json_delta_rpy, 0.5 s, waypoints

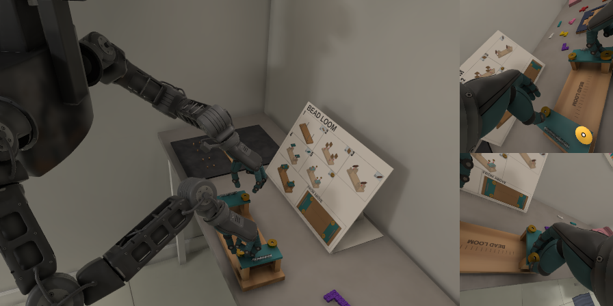R 524 -100 95, 0 1 -100, 100 4 0, 18, tips 15 29 124, 24 62 126, 6 62 125, -10 43 55. L 515 115 134, 0 1 -100, -99 15 0, 38, tips 15 -20 125, 24 -73 126, 7 -74 126, -10 -40 66. Base. Camera 586 -791 866, -11 82 -56, 99 14 0

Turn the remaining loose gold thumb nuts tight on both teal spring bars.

{"right": {"position": {"x": 0.4, "y": -1.2, "z": 0.1}, "rotation": {"roll": -0.1, "pitch": 0.0, "yaw": -0.1}, "grip": 0.03, "thumb": {"thumb_x": 1.5, "thumb_y": 14.9, "thumb_z": -4.1}, "index": {"index_x": -2.0, "index_y": -8.6, "index_z": -3.0}, "middle": {"middle_x": 0.0, "middle_y": -5.3, "middle_z": -2.0}, "ring": {"ring_x": 0.0, "ring_y": -0.8, "ring_z": 0.6}}, "left": {"position": {"x": 0.2, "y": 0.1, "z": 1.5}, "rotation": {"roll": 0.1, "pitch": 0.0, "yaw": 28.4}, "index": {"index_x": 0.3, "index_y": -0.3, "index_z": 0.4}, "middle": {"middle_x": -0.1, "middle_y": 0.7, "middle_z": 0.3}, "ring": {"ring_x": 0.0, "ring_y": 0.1, "ring_z": -0.1}}}
